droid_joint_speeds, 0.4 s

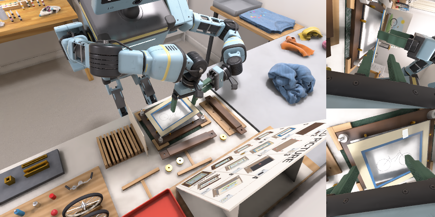R joints 141 -4 -109 84 111 -82 82, 463 56 84, 0 -15 -99, -1 -99 15, 101. L joints 73 69 -54 116 142 -49 11, 431 169 95, 1 -96 -27, 1 -27 96, 32. Torso joints 340. Base. Camera 903 -304 706, -57 33 -75, 52 86 -1

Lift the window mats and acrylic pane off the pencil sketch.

[0.02, 0.01, 0.02, 0.01, 0.01, -0.02, 0.00, 0.09, 0.20, -0.35, -0.33, 0.08, -0.41, 0.37, 0.32, 0.71, 0.000, 0.000, 0.000, 0.000]
